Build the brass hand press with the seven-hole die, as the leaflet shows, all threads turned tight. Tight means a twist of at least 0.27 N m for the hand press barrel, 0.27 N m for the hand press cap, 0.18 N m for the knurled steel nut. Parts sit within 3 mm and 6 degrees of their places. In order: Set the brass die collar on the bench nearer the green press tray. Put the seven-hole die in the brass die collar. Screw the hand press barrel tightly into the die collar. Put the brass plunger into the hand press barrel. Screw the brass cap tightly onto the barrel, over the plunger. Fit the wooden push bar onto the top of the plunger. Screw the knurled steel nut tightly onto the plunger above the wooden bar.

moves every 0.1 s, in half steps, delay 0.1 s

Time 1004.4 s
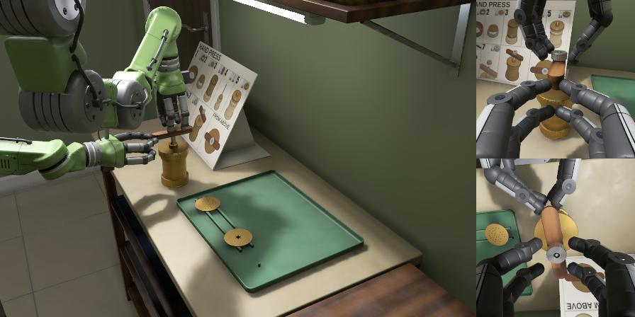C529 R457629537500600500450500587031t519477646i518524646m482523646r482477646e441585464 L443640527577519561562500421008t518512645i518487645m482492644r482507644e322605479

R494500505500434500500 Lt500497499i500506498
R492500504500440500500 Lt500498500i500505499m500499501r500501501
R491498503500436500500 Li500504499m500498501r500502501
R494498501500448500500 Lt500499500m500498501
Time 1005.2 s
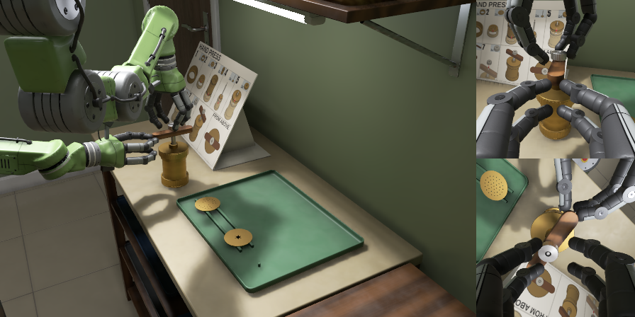C529 R455629539500600500408500538031t519477646i518524646m482523646r482477646e441582465 L443640527577519561562500421010t518513646i518487646m482488645r482511646e322605479

Rt500499500i500495500m500496500r500505500 Lr500502500
R503498495i500490500 Lt500498499i500503499m500502499r500498499
R505498493i500496500m500496500r500505500 Lt500497499i500505498m500504498r500496498
Ri500496500m500496500r500505500 Lt500496499i500506498m500506498r500494498
R501500496502502501500i500497500m500496500r500505500
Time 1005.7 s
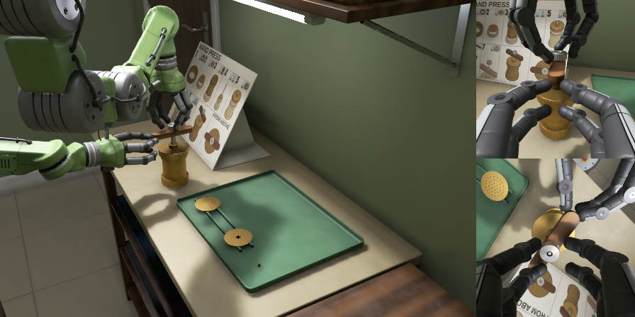C529 R456629539500600500408500538025t519476646i518517646m482519646r482482647e441583465 L443640527577519561562500421009t518512646i518488645m482489645r482510645e322605479

R501500498502508501500m500496500 Lr500498499
R502502497500524500500t500504499i500495498m500495498r500505498
R506502495500548500500t500514496i500482492m500482492r500518492 Lt500498499i500505498m500499500r500501500
R509502491500566500500t500503501i500500501m500499501r500500501 Lt500499499i500503499m500497501r500503501
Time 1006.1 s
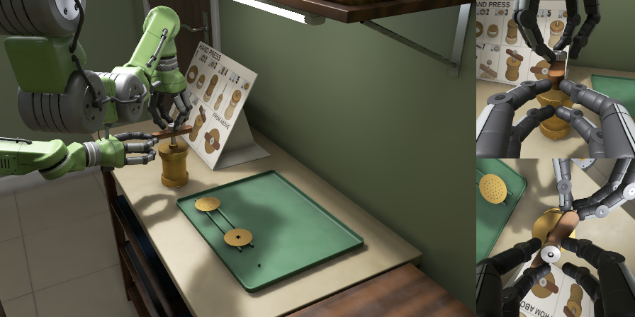C529 R456629538500600500413500549019t519478646i518513645m482514645r482487646e441584464 L443640527577519561562500421008t518512646i518487645m482492644r482507644e322605479

R510502490500576500500t500501501r500496502 Li500502500m500496502r500504502
R508500489500578500500t500501500i500498500m500498500r500503500 Lt500499500i500501500
R506500487500574500500t500517493i500478488m500478488r500522488 Lt500497500i500505499m500501500r500499500
R505500489500556500500t500525487i500466478m500466478r500533478 Lt500496499i500506497m500503498r500496498
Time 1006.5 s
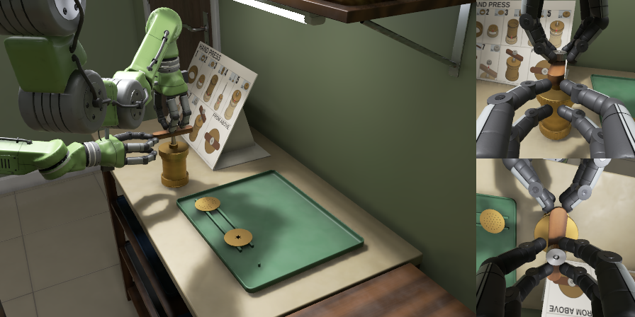C529 R458630537500600500451499587010t519484645i518510645m482509645r482492645e442587463 L443640527577519561562500421009t518512646i518487646m482489646r482511645e322605479

R503500495500528500500t500518492i500473484m500473484r500527484 Li500505498m500503499r500496499
Rt500509497i500485493m500479490r500521490 Lt500498499i500503499m500501500r500499500
Rt500504499i500492498m500486495r500514495 Lt500499500i500502500m500498501r500502501
Rt500504499i500498499m500490496r500507496 Li500501500m500497501r500503501
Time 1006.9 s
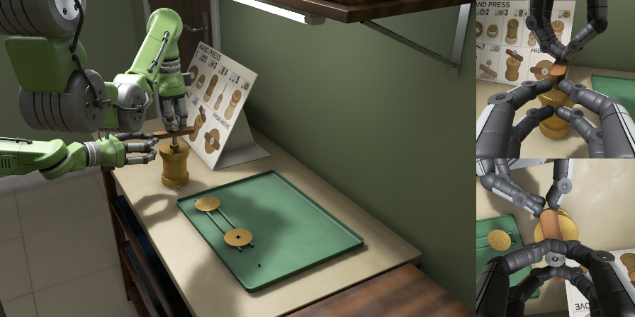C529 R458630536500600500468500595000t519491644i518499641m482506644r482496644e442587463 L443640527577519561562500421007t518511646i518488645m482491645r482508644e322605479

Rt500503499i500500499m500492496r500505496 Lt500500501m500497501r500504501
Rt500497500i500509502m500502499r500496499 Lt500501500i500501500m500497501r500503501
R502500497t500490501i500519504m500513501r500486502 Li500500501
Rt500488502i500522505m500516502r500482503 Lt500501500
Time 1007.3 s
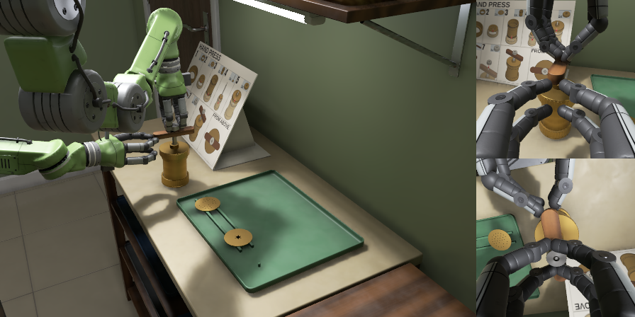C529 R458630536500600500467500595000t519488644i518503642m482508644r482493643e442587463 L443640527577519561562500421008t518512646i518488646m482488646r482511645e322605479

Ri500521505m500516503
Ri500517503 Lt500502501i500499500m500499501r500503501
Ri500506501m500504501
Ri500499500m500500499 Lr500502501
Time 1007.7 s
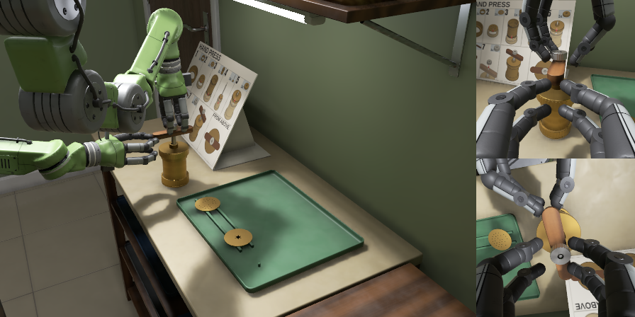C529 R458630536500600500467500595033t519477646i518527647m482525647r482477646e442587463 L443640527577519561562500421011t518513646i518486646m482487646r482513646e322605479

Rm500499499
Rm500499500
hold
Li500503500
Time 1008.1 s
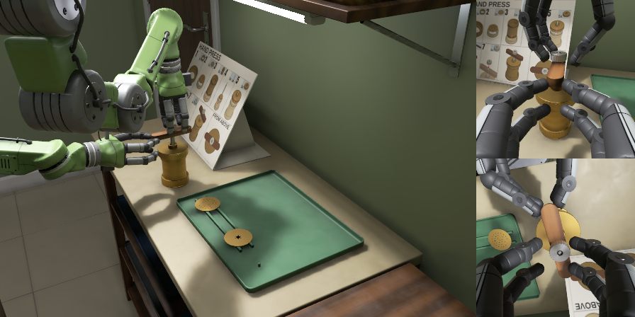C529 R458630536500600500467500595031t519477646i518524647m482524646r482477646e442587463 L443640527577519561562500421015t518515647i518484647m482486647r482514647e322605479

R498496499500494500500
R500494500500484500500 Lt501499499i500504499
R498492503500464500500
R495496507500438500500 Li500505499
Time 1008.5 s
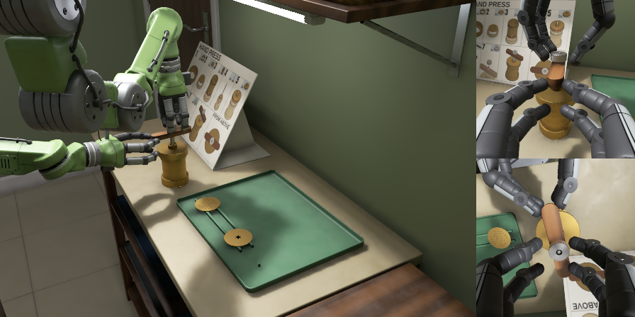C529 R458629536500600500460500592031t519477646i518524647m482524647r482477646e442586464 L443640527577519561562500421015t519515647i518484647m482486647r482514647e322605479

R493498507500420500500 Lt500498499
R488500506500408500500 Li500505499
R488498506501410498500e496480499 Lt500497499e501500498
R488498504501420498500 Li500506499
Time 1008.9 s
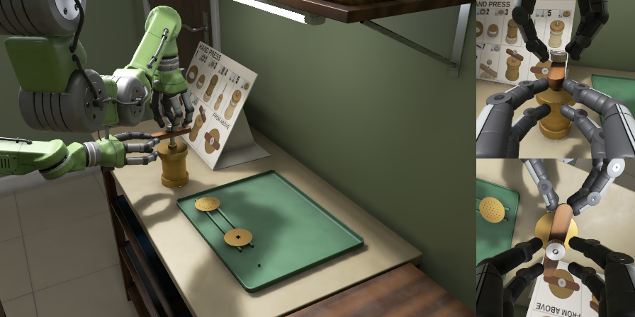C529 R456629538500600500416500554031t519477646i518524647m482524647r482477646e441583465 L443640527577520561562500421015t519515647i518484647m482486647r482514647e322605479

R493498500500444500500
R497500498502472501500 Lt500496499i500506498
Li500506498
R501500498500500500500
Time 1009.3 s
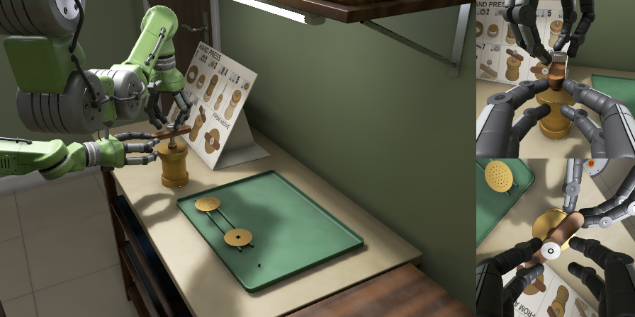C529 R455629539500600501403500523031t519477646i518524647m482524647r482477646e441582464 L443640527577519561562500421015t519515647i518485647m482486647r482514647e322605479

Li500507498
R500498497 Lt499495499
R504498501t500505500i500494500m500495500r500505500
R511498508
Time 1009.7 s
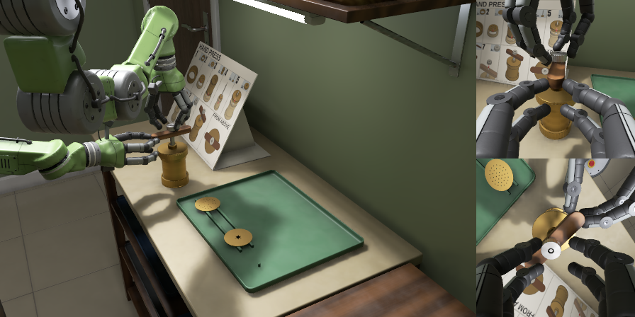C529 R455629539500600500403500523031t519477647i518524647m482524647r482477646e441582465 L443640527577519561562500421014t518515647i518485647m482486647r482514647e322605479

R513500509t499500500i500494500m500495500
Rt500498500i500495500m500494500r500505500 Li500508498
R503500500500504500500t500505498i500492497m500493497r500506498 Lt500495498i500508497
R501500498500510500500t500516494i500478490m500481491r500519492
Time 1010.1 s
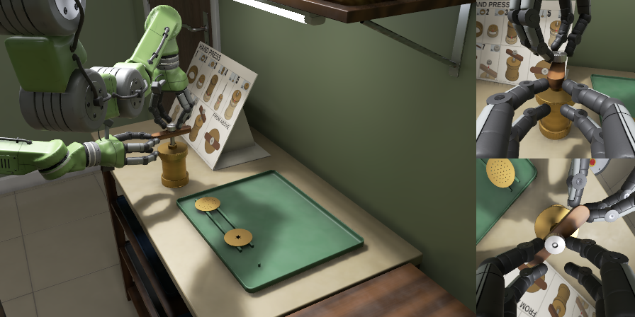C529 R457629541500600500403500523024t518478647i518519647m482517647r482483646e442581466 L443640527577519561562500421014t518515647i518485647m482486647r482514647e322605479

R505502496500524500500t500525489i500467482m500471484r500529484 Li500509497
R508502496500546500500t500525488i500464480m500473484r500528484 Li500509497
R510502492500566500500t500525489i500464480m500479488r500521488 Lt501494498
R511502491500576500500
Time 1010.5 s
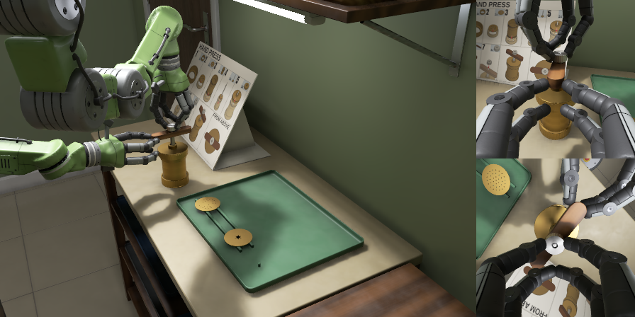C529 R458629540500600500411500546017t518482645i518516646m482505641r482494641e442582466 L443640527577519561562500421014t518514647i518484647m482486647r482514647e322605479

R510502490500582500500 Li500510496
R508502489500584500500t501525488r500521488 Li500512496
R506502487500582500500 Lt500498499i500514495
R503502485502576501500 Li500515495
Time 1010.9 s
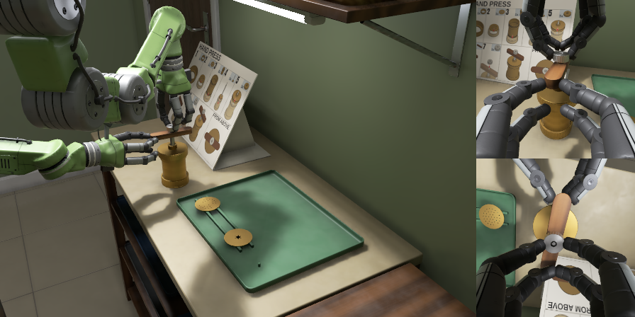C529 R460629539500600500451500587016t517483646i518515646m482504641r482494641e443585466 L442640527577520561562500422014t519512646i518481647m482486647r482514647e322604479

R498502486502556501500t502523489i499468482m500481489r500520489 Lt500499500i500516495
R495502489500528500500t502522490i499470484m500482491r500519490
R492500494499508502500t501516492i499474486m500483491r500518490 Li500517495
Rt500508497i500488494m500485493r500516492 Li500516494
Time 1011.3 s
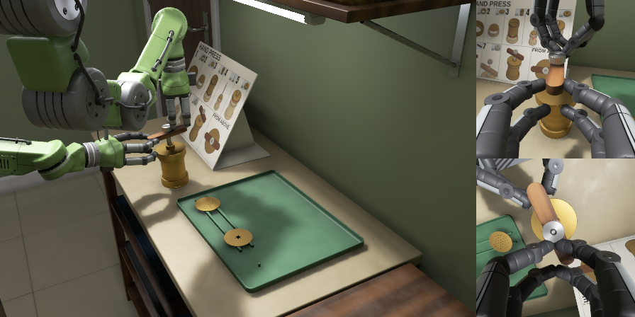C529 R461630537501600500482500598000t518495641i518502640m482505641r482494642e443587465 L443640527577519561562500421017t519517648i518484647m482486647r482514647e322605479

Rt500503500i500495499m500491497r500510497 Li500516495
Rt500502500i500498500m500494498r500507498 Lt500492497i500516494
Rt500496502i500504502m500500501r500501500
Rt500487503i500514504m500511503r500490502 Lt500490497
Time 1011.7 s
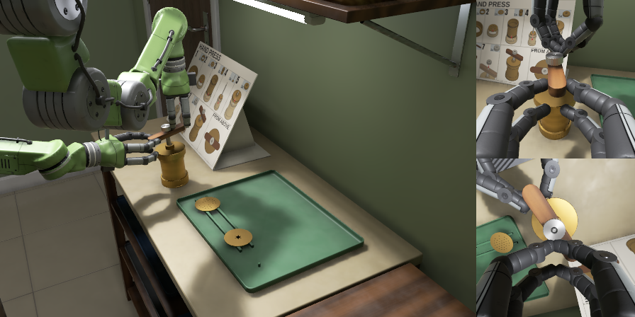C529 R461630537500600500482500598000t518495642i518502642m482506643r482494643e443587465 L443640527577519561562500421017t519518648i518485647m482486647r482514647e322605479

Rt500482504i500520505m500517504r500483503 Lt500490497
Ri500520505m500516503 Lt499489496
R495500497i500517503 Lt499488496
Ri500507501 Lt500487495i500516494
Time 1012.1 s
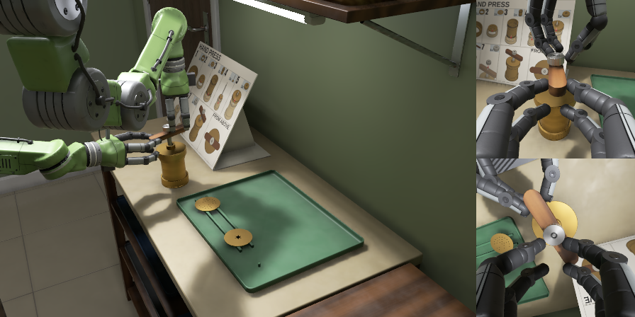C529 R461630537500600500482500598027t518478646i518521647m482521647r482479646e443587465 L444640528577520561562500421017t518518648i518485647m482486647r482514647e322605479

Ri500501499 Lt500486495
Ri500498499 Lt500486494
Lt500485494
Ri500499500
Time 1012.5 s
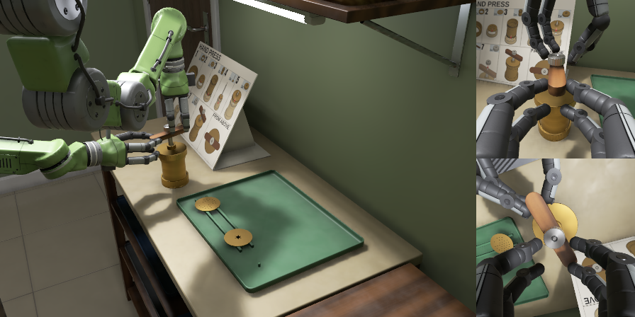C529 R460630537500600500481500598032t518477647i518525646m482523647r482477646e443587464 L444640528577520561562500421017t518517648i518485647m482486647r482514647e322605479

Lt500485493i500517493
R500498497500498500500 Lt500484493i500518493
R498494499500488500500
R497492500500474500500 Lt500483493
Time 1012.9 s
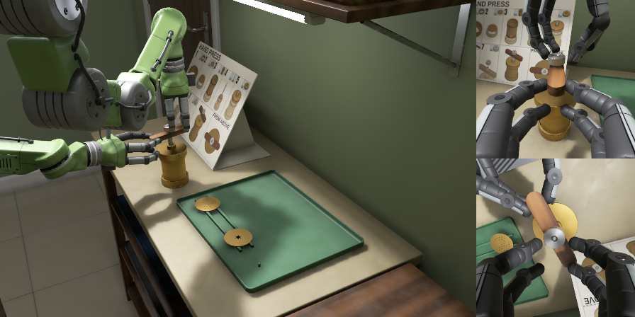C529 R461630537500600500480500598031t518477647i518524646m482523647r482477646e443587465 L444640528577520561562500421016t518517647i518484647m482486647r482514647e322605479

R497494505500448500500 Li500519492
R494496508500430500500
R491496509500426500500 Lt501483492
R491498506501428498500 Lt501482492i500520491
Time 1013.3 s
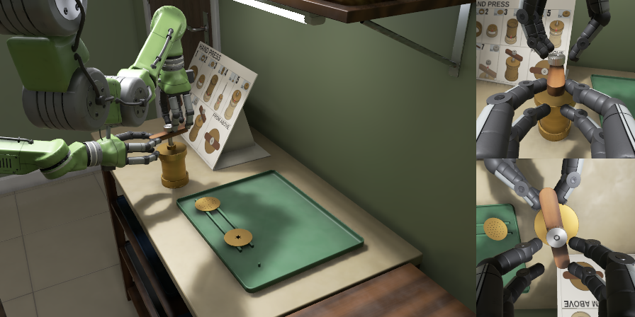C529 R460629539500600500444500583031t518477647i518524646m482523647r482477646e442584466 L444640528577520561562500421016t518516647i518484647m482486647r482514647e322605479

R492498504503430500500
R491500503500432500500 Lt500482492i500521491
R491498503500432500500 Lt500481492
R492498501500438500500i500499500e497484500 Li500522490e500500500
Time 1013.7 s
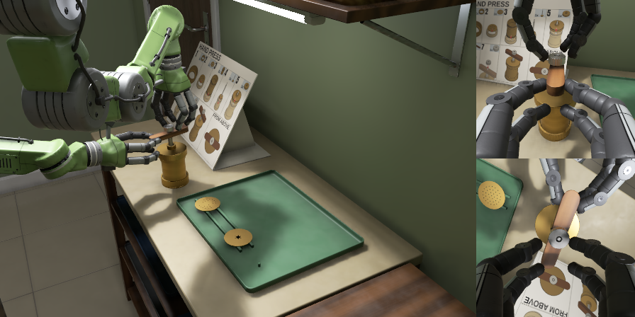C529 R458629540500600500411500545032t518477647i518524647m482523647r482477646e442582467 L444640528577520561562500421016t519516647i518483647m482486647r482514647e322605479

R494498498500462500500 Lt500481491
hold
Ri500498500 Lt500481491i500523489
Ri500497500 Li500524489
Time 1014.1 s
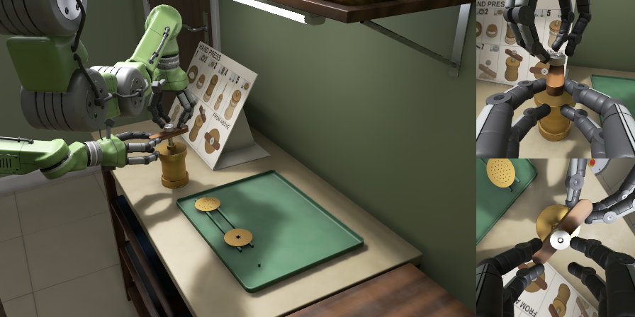C529 R457629541500600500403500523032t518477647i518525647m482523647r482477646e441581466 L444640528577520561562500421016t518515647i518483648m482486647r482514647e322605479

R498500496t500503500i500499500m500496500r500503500 Lt500481491
R490500493t500505500m500495500r500504500 Li500525488
R487500491m500495500r500504500 Lt500480491
R490498493t500505500m500495500r500504500 Li500526488
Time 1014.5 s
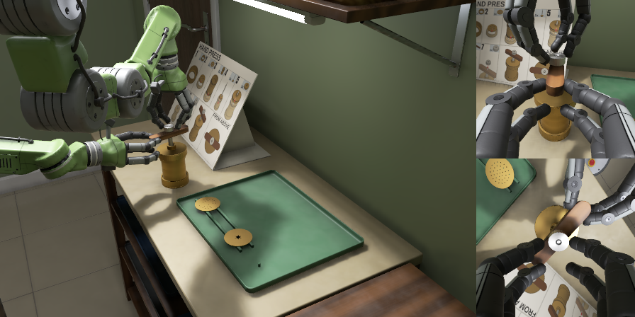C529 R456629540500600500403500524028t518481647i518525647m482519647r482480646e441581466 L444640528577520561562500421016t518515647i518483647m482486647r482514647e322605479

Rt500504500m500496500r500504501 Li500526487
R500498497500506500500t500501499i500497499m500498499r500501500 Li500527487
R501500496500516500500t500507497i500487496m500490496r500509496
R503502495502538501500t500516493i500475491m500479490r500521490 Lt500479490i500527486
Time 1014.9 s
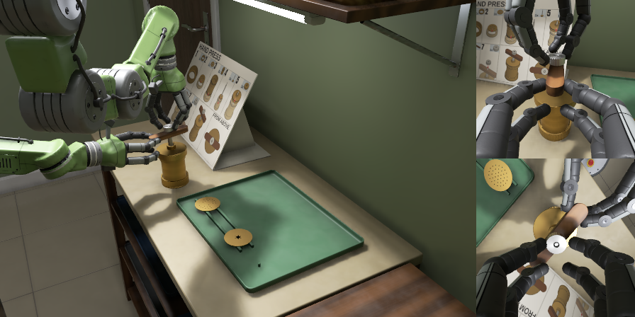C529 R456629540500600500404500529022t518483646i518521646m482514646r482484646e441582465 L444640528577520561562500421016t518515647i518483647m482486647r482514647e322605479

R506502495502560501500t500524489i500467484m500469483r500531483 Li500528486
R509502491500574500500t501524487i500468483m500475485
R509502491500580500500t501526487i500468484m500478487r500522488 Li500529485
R505502489500582500500t501524489i500470486m500480489r500520489 Li500531485
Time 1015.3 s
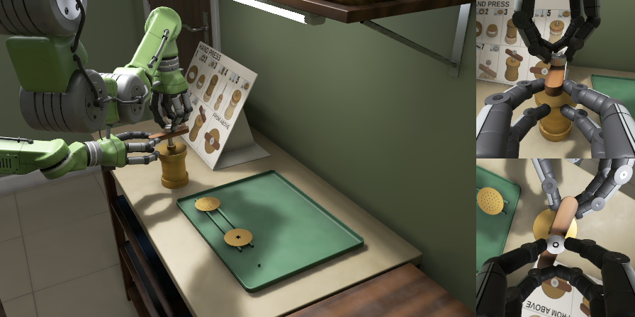C529 R457630539500600500424500565018t517484646i518518645m482504641r482494641e441584465 L443640528577520561562500421016t518513646i518481648m482486647r482514647e322605479

R504502488500582500500i500471486 Li500532484
R499502487499580502500t501522489m500481489r500519489 Lt501482492i500534484
R499502487499568502500t501520491i500474488m500483491r500517491 Lt501483492i500535483
R496504492500542500500t502518492i500477490m500485492r500515493 Li500535482
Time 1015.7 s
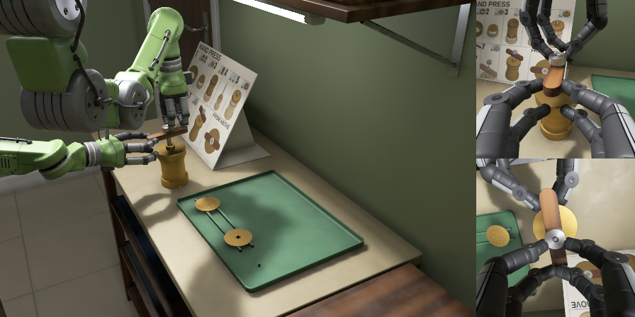C529 R459629537500600500475500597011t517488645i518515645m482504642r482494642e442587464 L443640527577520561562500421016t519512646i518480648m482486647r482514647e322604479

R492502494t502514493i499480491m500486493r500513493 Li500536482
R491502496t502510495i499485494m500490495r500510495 Lt500484493i500537481
Rt501508497i499489496m500493497r500507497 Li500537481
Rt501505498i499493497m500496498r500504498 Li500538480
